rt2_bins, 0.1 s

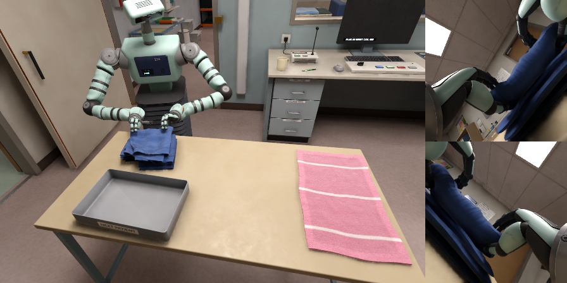R 602 -44 70, 91 7 -40, 39 14 91, 38, tips 13 14 105, 17 65 105, 3 64 105. L 601 96 70, 92 -7 -40, -38 17 -91, 39, tips 13 -14 105, 18 -65 105, 3 -65 105. Base. Camera 1485 277 653, -80 3 -60, 7 100 -5

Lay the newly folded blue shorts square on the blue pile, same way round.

0 128 127 129 128 128 128 124 128 129 128 128 128 128 128 128 128 128 128 128 128 128 128 124 128 126 129 128 128 128 128 128 128 128 128 128
